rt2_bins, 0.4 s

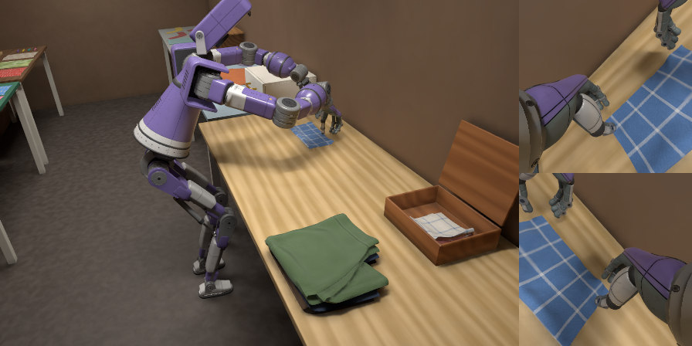R 608 -133 59, -20 -5 -98, 93 30 -20, 38, tips 15 20 124, 21 73 125, 4 74 126, -13 73 121. L 622 77 59, -20 4 -98, -95 24 21, 38, tips 15 -21 124, 21 -73 125, 4 -73 125, -12 -74 122. Base. Camera -161 -1705 820, 23 84 -49, 95 -29 -5

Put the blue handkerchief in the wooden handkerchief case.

0 109 137 133 133 115 177 153 128 128 128 128 128 128 128 128 128 128 128 128 123 117 133 125 115 84 155 128 128 128 128 128 128 128 128 128 128 128 128 128 128 128
